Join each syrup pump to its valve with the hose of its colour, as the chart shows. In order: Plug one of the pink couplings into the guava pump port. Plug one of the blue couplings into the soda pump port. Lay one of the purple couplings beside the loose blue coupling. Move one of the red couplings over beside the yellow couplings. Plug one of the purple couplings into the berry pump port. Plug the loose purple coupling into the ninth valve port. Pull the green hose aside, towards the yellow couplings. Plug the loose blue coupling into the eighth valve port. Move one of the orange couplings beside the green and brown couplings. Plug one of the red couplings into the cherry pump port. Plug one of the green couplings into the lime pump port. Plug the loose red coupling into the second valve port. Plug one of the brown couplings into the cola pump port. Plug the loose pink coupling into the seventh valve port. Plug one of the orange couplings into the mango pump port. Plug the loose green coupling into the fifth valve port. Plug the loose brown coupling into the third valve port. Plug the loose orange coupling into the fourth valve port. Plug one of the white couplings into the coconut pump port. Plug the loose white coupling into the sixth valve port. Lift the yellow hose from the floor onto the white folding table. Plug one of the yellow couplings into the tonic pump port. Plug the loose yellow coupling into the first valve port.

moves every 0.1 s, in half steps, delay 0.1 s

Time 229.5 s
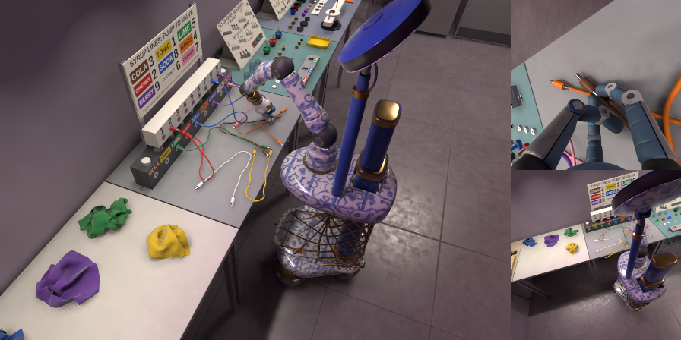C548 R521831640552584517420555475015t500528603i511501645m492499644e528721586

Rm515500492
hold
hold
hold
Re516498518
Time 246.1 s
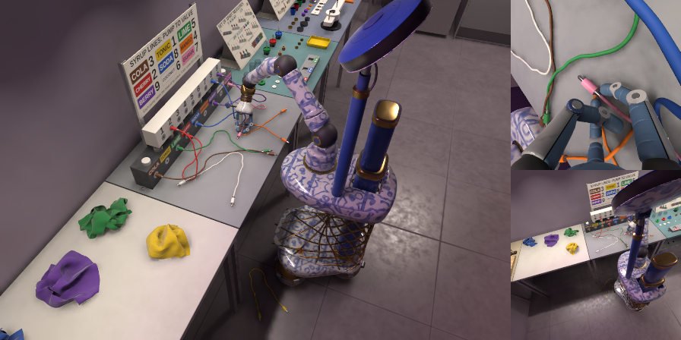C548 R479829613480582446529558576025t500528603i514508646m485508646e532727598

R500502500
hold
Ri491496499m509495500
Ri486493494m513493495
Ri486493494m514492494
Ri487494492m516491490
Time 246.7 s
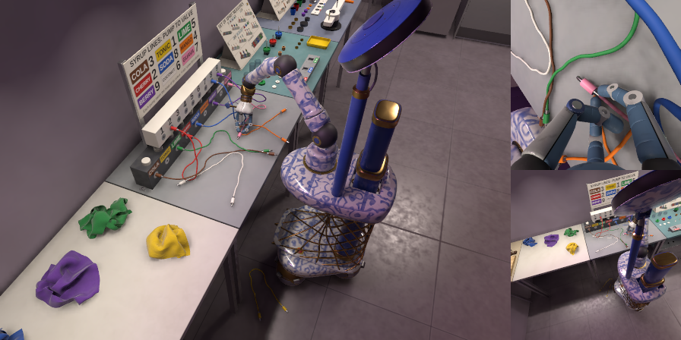C548 R479830613480582446529558576017t500528603i509504646m490505646e532727599

Ri483494489m517494489
Rm516496491
Rt500500498i484498490
Ri484499491m515499492
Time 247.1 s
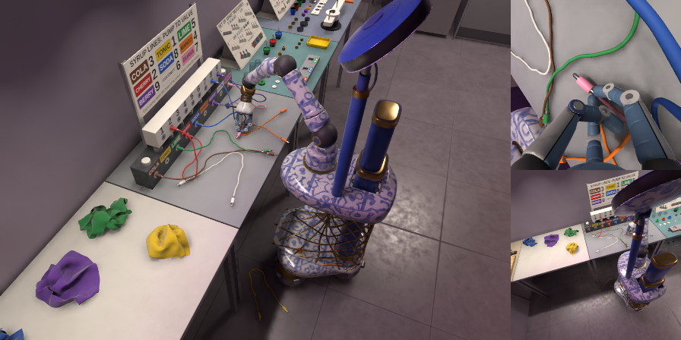C548 R479830613480582446530558576014t500528603i508499644m491500644e532727599

hold
hold
R501496496499496501500
R503494491499494501500
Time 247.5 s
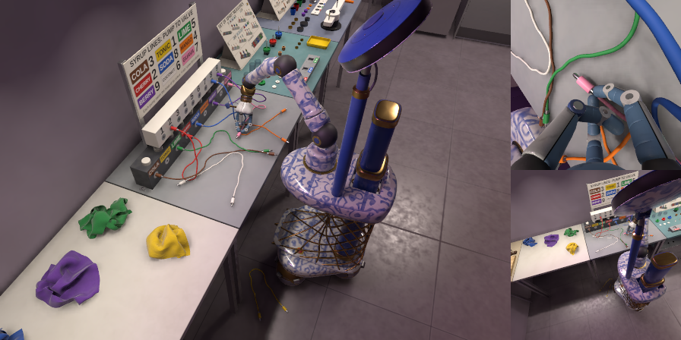C548 R479830613480582446530558576014t500528601i508500644m491500644e532727599

R505492486500486500500
R508492477501478501500
R509494470501470501500
R510498466500466500500
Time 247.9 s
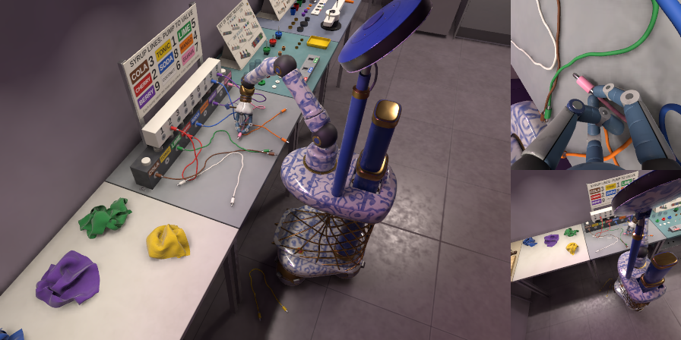C548 R480828610485581444521558579014t500528601i508500644m491500644e532726597

R509502467500470500500
R508506474500476500500
R505506483500484500500
R503506491499492499500
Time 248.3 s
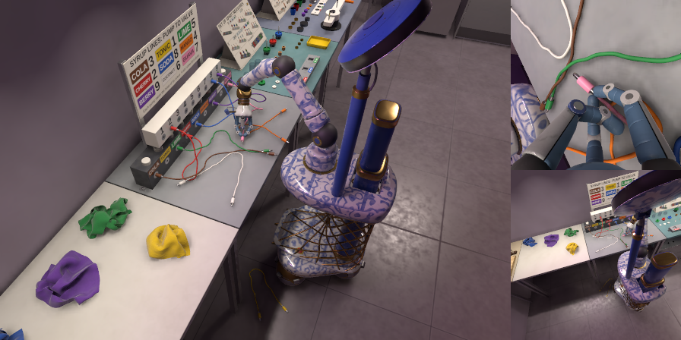C548 R483829603497582442503558582014t500528601i508500644m491500644e530726595

hold
hold
R500500500
hold
Rt500500502i504504500m496503499
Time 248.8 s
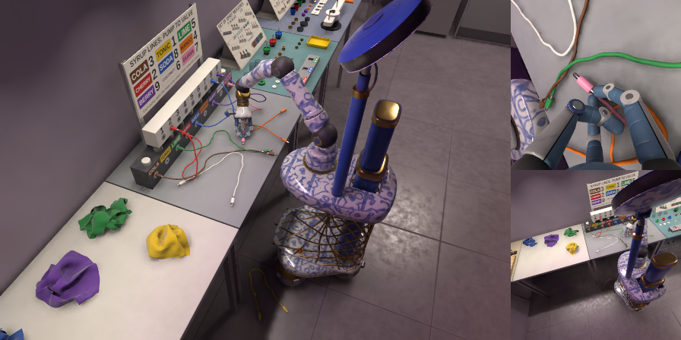C548 R483830602499581442501558581014t500528601i508500644m491500644e529727595

Ri508504500m492504500
Rt500500499i508504499m492504499
Ri510505501m491506501
Ri505505502m497504501
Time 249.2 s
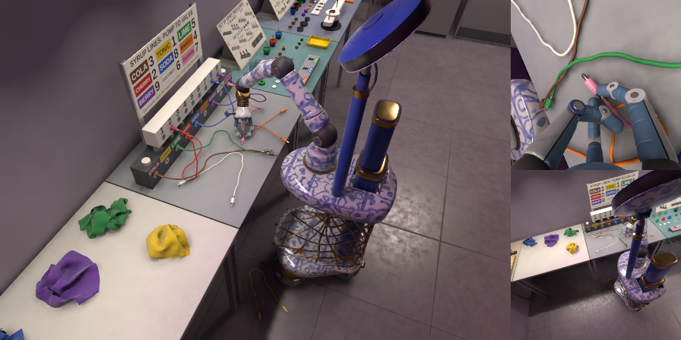C548 R483830602499581442501558581022t500528602i514503643m486504644e529727595

Ri501504503m501503502
Ri498502502m503501502
Rt500500501i497501501
Rt500500502
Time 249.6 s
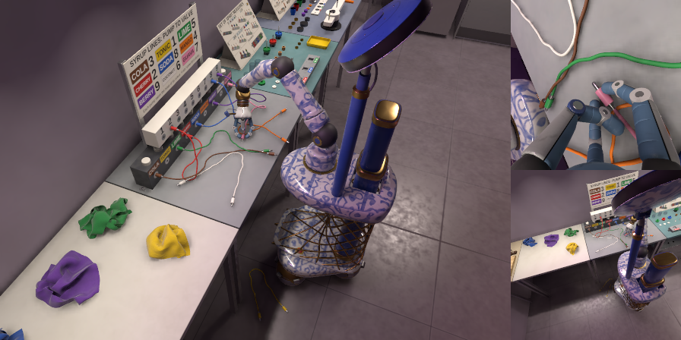C548 R483830602499581442501558581028t500528600i518508646m483508646e529727595

hold
hold
hold
hold
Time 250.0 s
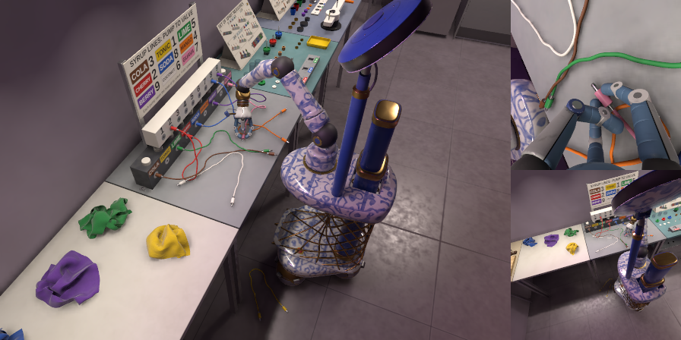C548 R483830602499581442501558581027t500528602i516508646m485508646e529727595

hold
hold
hold
hold
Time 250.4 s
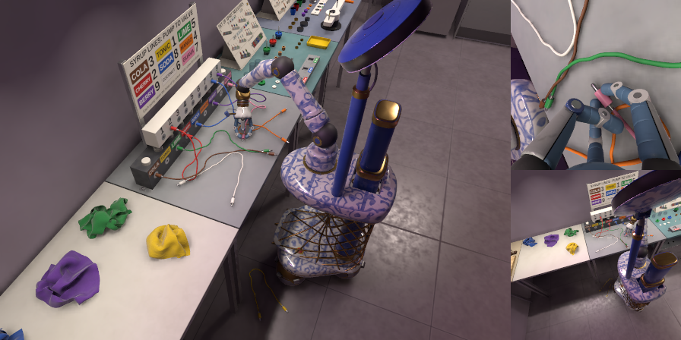C548 R483830602499581442501558581026t500528602i516508646m485508646e529727595

hold
hold
hold
hold
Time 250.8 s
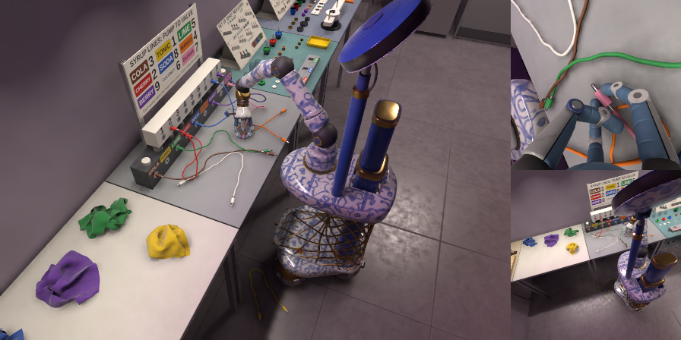C548 R483830602499581442501558581026t500528602i516508646m485508646e529727595

Rm500501500
hold
hold
R501492501
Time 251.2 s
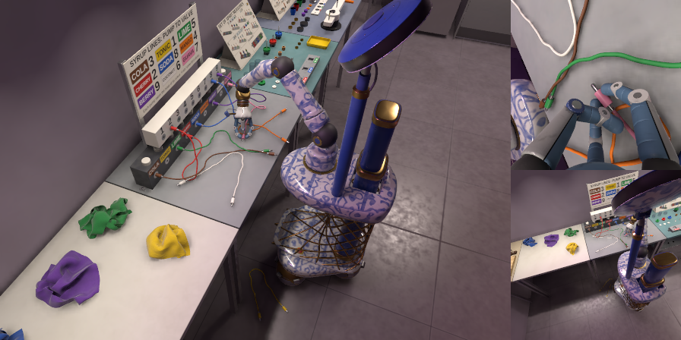C548 R483830602499581442501558581027t500528602i516508646m485508646e529727595

R500484503
R503476511501504501500
R504474523501510501500
R506480535501514499500
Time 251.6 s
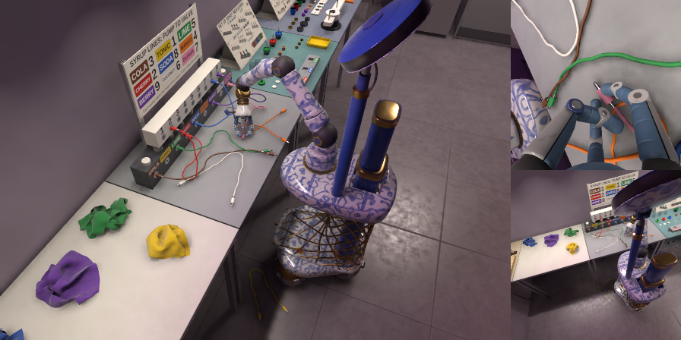C548 R483826604497582442503558582027t500528602i516508646m485509646e531725595

R507490545501518499500
R507498539500516500500
R505498530500512500500
R502500515
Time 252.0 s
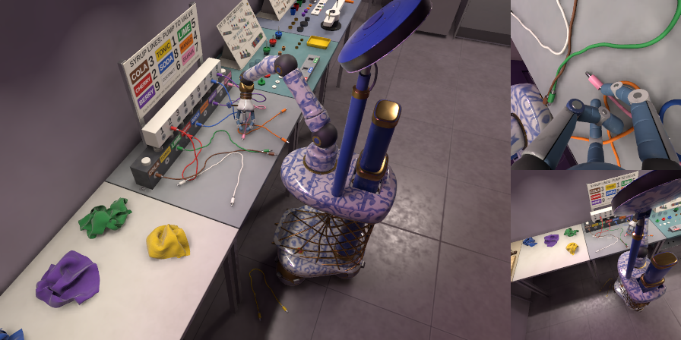C548 R484824611492582443511557581027t500528602i516508646m485509646e533725597

hold
R500500500
hold
hold
hold
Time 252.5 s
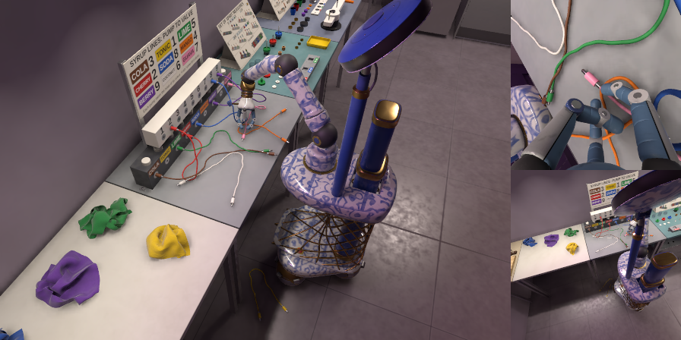C548 R485824613490582444514557581027t500528602i516508646m485509646e533725598

R500504494500502500500
R498510490500504500500
R498516485500506500500
R498520482500508500500
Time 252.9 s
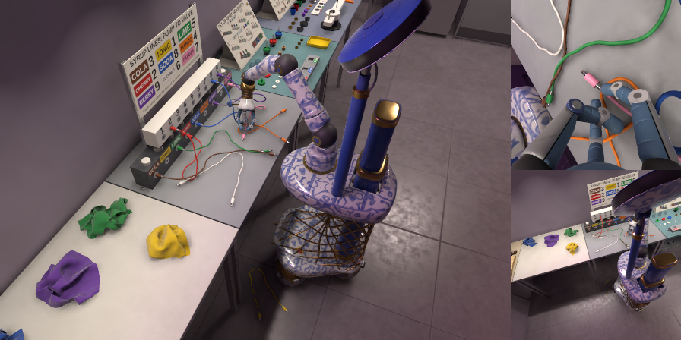C548 R484825612490582444515557581027t500528602i516508646m485509646e533725597

R498522485
R497520489
R498516493
R500510497
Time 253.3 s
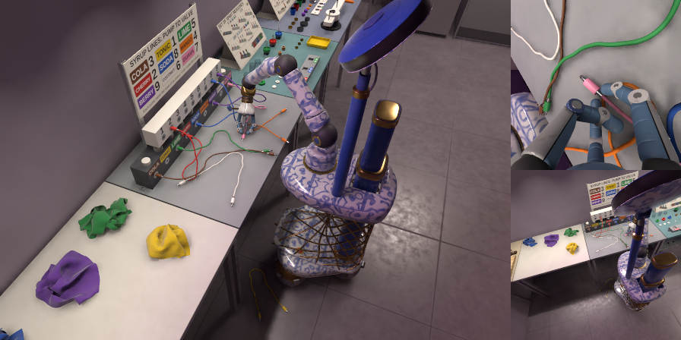C548 R484829609488582444518557580027t500528602i516508646m485509646e532726597

R501506499i500501501
hold
hold
hold
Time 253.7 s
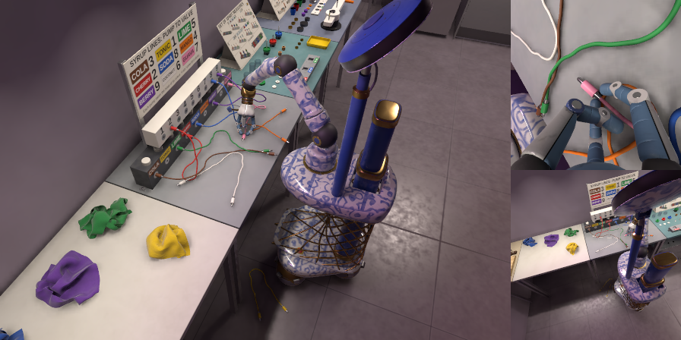C548 R484830609487582444517557580026t500528602i515507645m485508646e532726597

Ri498501501m502500500
Ri487495495m513493495
Ri487494495
Ri486494495m513493495
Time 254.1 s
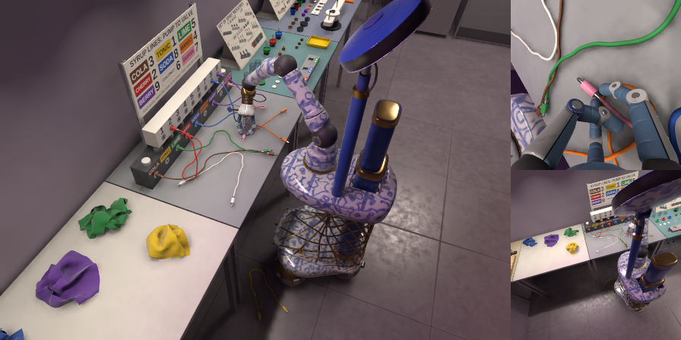C548 R484831609487582444517557580022t500528602i513505645m487507646e532726597

Ri486496494m514494494
Ri485498493m515496493
Rt500500499
Rm514498493
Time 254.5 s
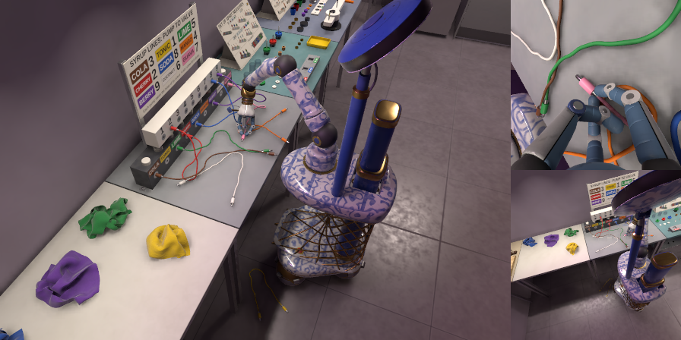C548 R484831609488582444518557580016t500528602i509501645m490502645e532726597

hold
hold
R500490500
R500478500500502500500
R499460501499508499500
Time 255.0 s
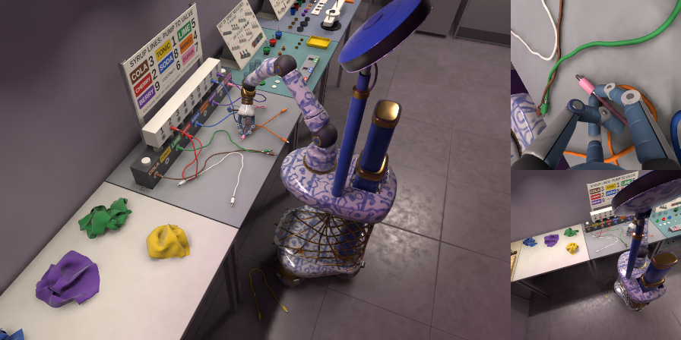C548 R484830609488582444518557580016t500528601i509501645m490502645e533725597

R496446502494518497500
R493432504487532496500
R486424509483544495500
R481424518476560497500
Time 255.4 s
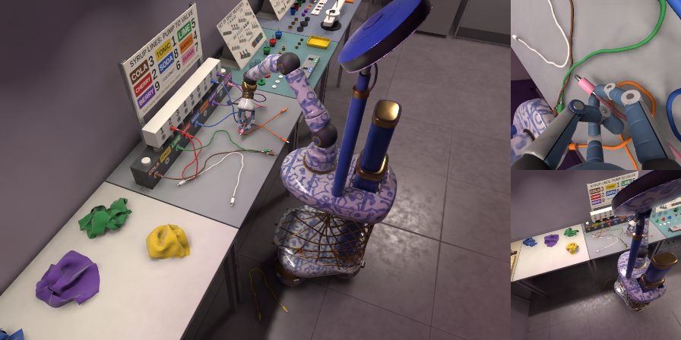C548 R483819609482580443529560575016t500528601i509501645m490502645e536721594

R477428528470574497500
R473436538467584500500
R469442545469588504500
R464448554472590507500
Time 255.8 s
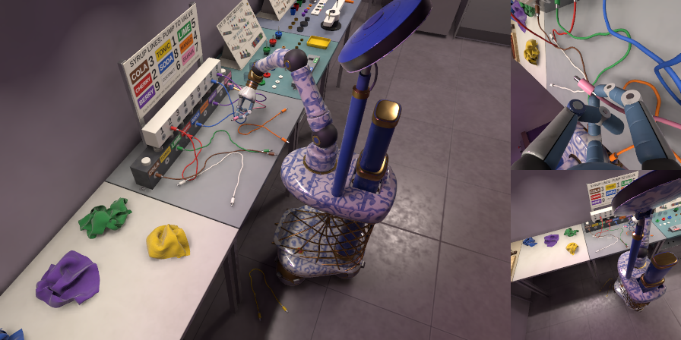C548 R477804615454569444560570539016t500528601i509501645m490502645e543716592

R462450558475590504500
R461452557479586499500
R460454555481582494500
R455462551483566486500
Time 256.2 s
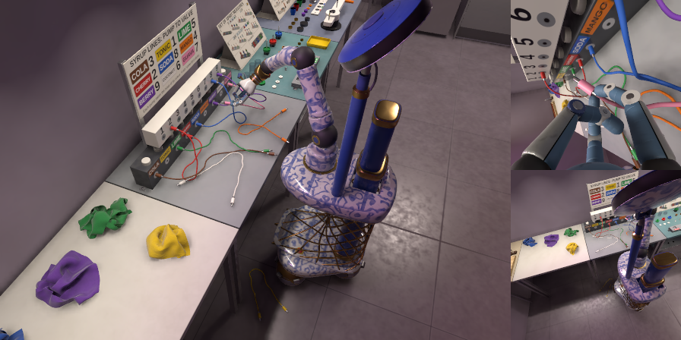C548 R468793627425560472565574483016t500528601i509501645m491503645e549710586

R451470547484548479500
R449478540486532476500
R453486533488518478500
R461494524491506481500
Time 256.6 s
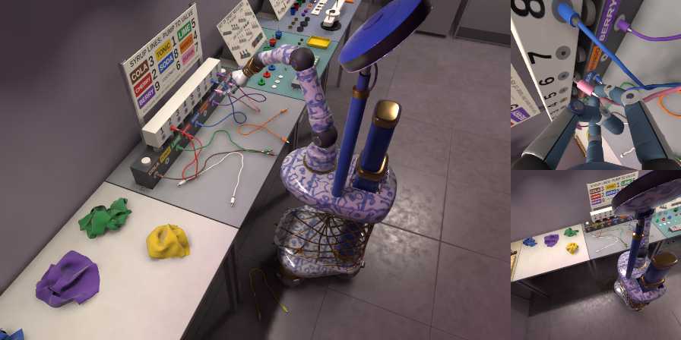C548 R458786638428569492563559449016t500528601i509501645m491503645e544711583

R469500515494498483500
R481502509498496490500
R487502505500498494500
hold
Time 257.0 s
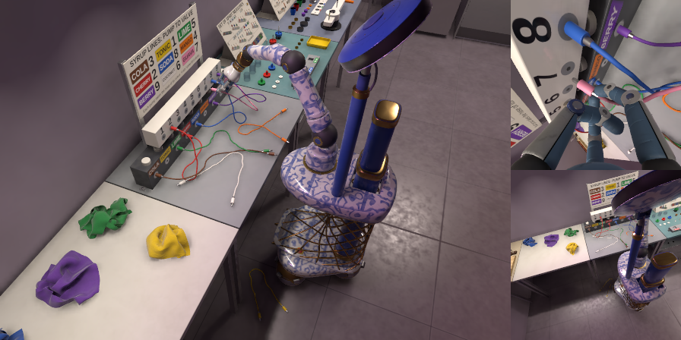C548 R453786641435575488568550447016t500528601i509501645m491503645e539715586

hold
hold
hold
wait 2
R497498500498502496500
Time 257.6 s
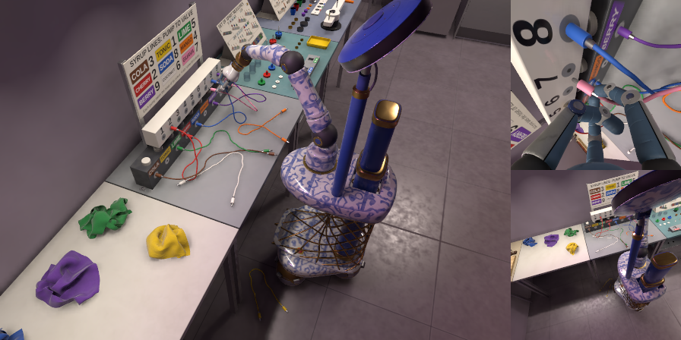C548 R452786642436576488569550447016t500528601i509501645m491503645e538715586

R494496503495504490500
R490496505495506487500
R490498505495508487500
R492498503495506487500
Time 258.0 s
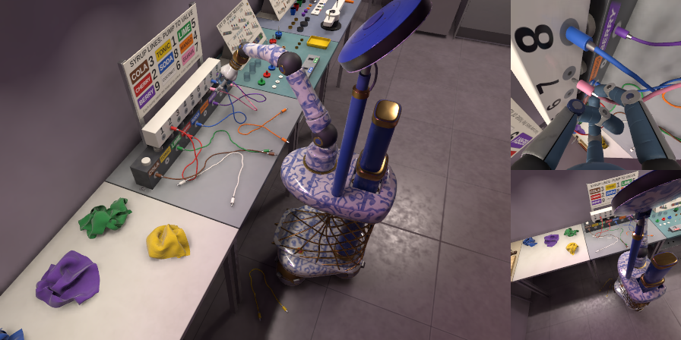C548 R451786642441580488570544444016t500528601i509501645m491503645e536717586

R494498503497504492500
R493500504
R492500503
R487498505
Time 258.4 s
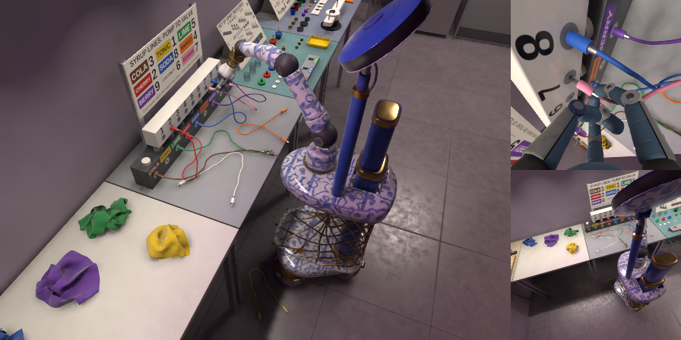C548 R449786643444582488571539441016t500528601i509501645m491503645e533719587

R487498505
R489500503
R492500503
R490498502
